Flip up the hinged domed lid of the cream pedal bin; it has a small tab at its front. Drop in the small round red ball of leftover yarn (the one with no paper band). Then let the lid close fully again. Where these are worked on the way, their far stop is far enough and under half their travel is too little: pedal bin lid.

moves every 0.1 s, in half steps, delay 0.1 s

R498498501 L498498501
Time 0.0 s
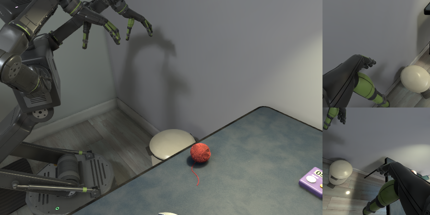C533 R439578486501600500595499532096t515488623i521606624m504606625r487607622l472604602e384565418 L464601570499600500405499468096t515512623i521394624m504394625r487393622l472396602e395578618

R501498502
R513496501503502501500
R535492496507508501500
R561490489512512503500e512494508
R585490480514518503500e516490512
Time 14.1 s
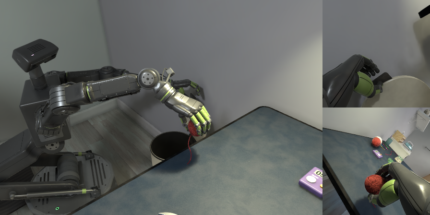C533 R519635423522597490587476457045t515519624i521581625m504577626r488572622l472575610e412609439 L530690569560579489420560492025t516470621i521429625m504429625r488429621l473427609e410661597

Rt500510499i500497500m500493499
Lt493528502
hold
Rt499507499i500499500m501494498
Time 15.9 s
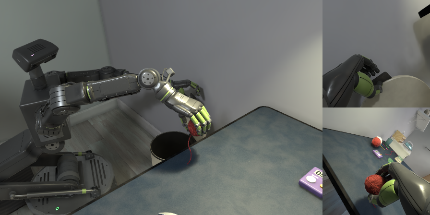C533 R519635423522597490587476457045t515518625i521580625m504577626r488572622l472575610e412609439 L530690569560579489420560492025t516469620i521429625m504429625r488429621l473427609e410661597

Rt500509499i500498500
Rt500507499i500499500m500494498
Rt499505499
Rt499504500i499500500 Lt494529503
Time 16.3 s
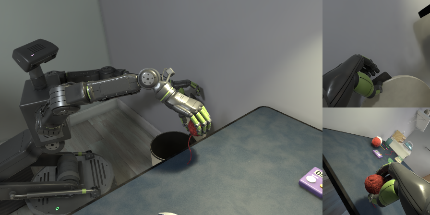C533 R519635423522597490587476457045t515519624i521580626m504577626r488572622l472575610e412609439 L530690569560579489420560492025t516469620i521429625m504429625r488429621l473427609e410661597

hold
Rt500507499i500499500
hold
Rt500507499m500495499
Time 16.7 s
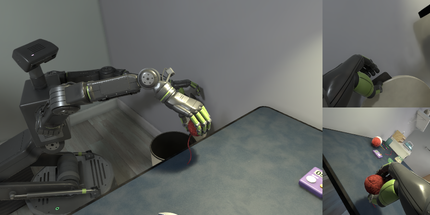C533 R519635423522597490587476457045t515518625i521580626m504577625r488572622l472575610e412609439 L530690569560579489420560492025t516469621i521429625m504429625r488429621l473427609e410661597

hold
Rt500507499m500494499
Lt493530502
hold
Rm501494499
Rt500506499
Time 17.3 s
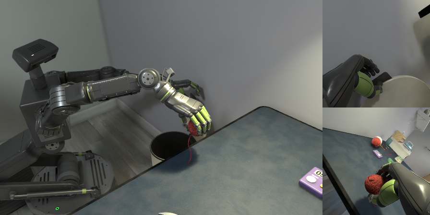C533 R519635422522597490587476457045t515519625i521580626m504577626r488572622l472575610e412609439 L530690569560579489420560492025t516470620i521429625m504429625r488429621l473427609e410661597

hold
hold
Rt500507499 Lt493529503
hold
Lt494528503
Ri499499500
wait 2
Lt493530502
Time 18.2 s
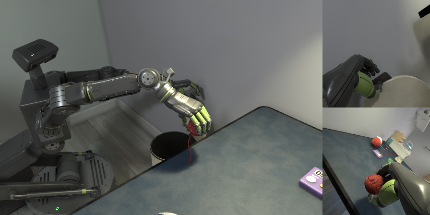C533 R519635423522597490587476457045t515519624i520580626m504577626r488572622l472575610e412609439 L530690569560579489420560492025t516469621i521429625m504429625r488429621l473427609e410661597

hold
hold
Lt493531502
hold
hold
Lt493530503
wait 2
Lt494529502
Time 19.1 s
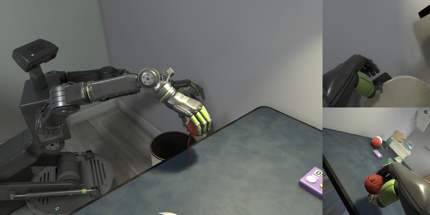C533 R519635422522597490587476457045t515519624i520580626m504577626r488572622l472575610e412609439 L530690569560579489420560492026t516470621i521429625m504429625r488429621l473427609e410661597

hold
hold
hold
hold
